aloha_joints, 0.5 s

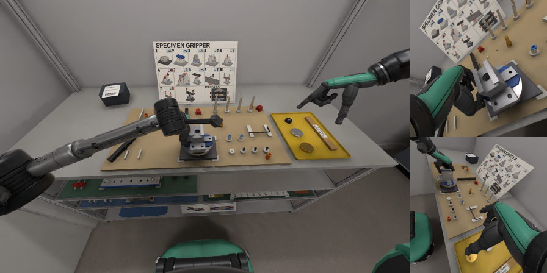R joints 127 79 -118 82 134 -76 -40, 476 -388 184, -25 25 -94, 71 70 0, 69, tips 15 -9 124, 17 104 124, 6 44 81, -10 40 66, -22 40 59. L joints 67 35 -69 120 30 -95 70, 480 49 77, 3 5 -100, -100 0 -3, 6, tips 18 -32 106, 18 -62 108, 6 -44 74, -10 -40 66, -21 -39 59. Torso joints 227. Base. Head -3 40. Camera 147 -5 456, 67 -4 -74, -5 -100 1
[1.178, 0.603, -1.210, 2.091, 0.531, -1.664, 1.227, 0.06, 0.018, -0.032, 0.106, 0.018, -0.062, 0.108, 0.006, -0.044, 0.074, -0.010, -0.040, 0.066, -0.021, -0.039, 0.059, 2.218, 1.372, -2.057, 1.432, 2.346, -1.331, -0.702, 0.71, 0.015, -0.009, 0.124, 0.017, 0.104, 0.124, 0.006, 0.044, 0.081, -0.010, 0.040, 0.066, -0.022, 0.040, 0.059, 0.227, 0.000, 0.000, 0.000, -0.052, 0.696]

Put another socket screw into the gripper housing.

[1.191, 0.608, -1.190, 2.104, 0.555, -1.682, 1.215, 0.06, 0.018, -0.032, 0.106, 0.018, -0.062, 0.108, 0.006, -0.044, 0.074, -0.010, -0.041, 0.066, -0.021, -0.039, 0.059, 2.219, 1.381, -2.056, 1.454, 2.334, -1.316, -0.690, 0.60, 0.015, 0.001, 0.124, 0.015, 0.097, 0.126, 0.006, 0.044, 0.074, -0.010, 0.040, 0.066, -0.022, 0.040, 0.059, 0.227, 0.000, 0.000, 0.000, -0.052, 0.695]
